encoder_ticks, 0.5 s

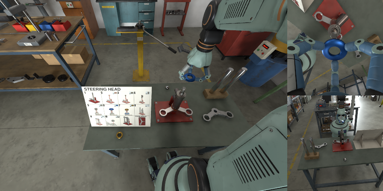R joints 19 -4 106 3 69 65, 353 -120 374, 0 -1 -100, 8 -100 1, 47, tips 0 -33 136, 27 15 133, -27 15 133. Torso joints 255. Base. Camera 44 193 734, 57 -14 -81, -24 -97 0
2269,1998,3259,2078,2838,2788,47,0,-33,136,27,15,133,-27,15,133,255,0,0,2048

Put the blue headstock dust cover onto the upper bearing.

2267,1999,3270,2079,2829,2789,32,0,-23,131,17,8,128,-15,11,128,255,0,0,2048
